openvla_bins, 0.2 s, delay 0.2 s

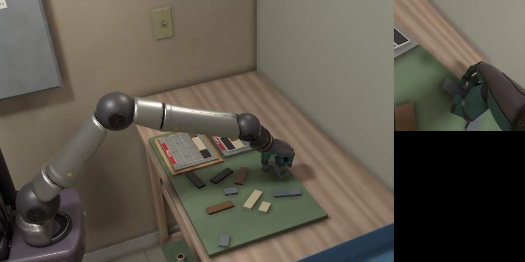R 241 116 1457, 8 83 56, 88 -33 36, 10, tips 17 28 107, 18 64 108, 6 43 68, -10 40 60, -21 40 54. Base. Camera 969, -7 -83 -56

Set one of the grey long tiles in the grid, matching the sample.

95 120 141 129 132 128 0 128 128 128 128 128 128 128 128 127 128 129 128 128 129 127 128 128 128
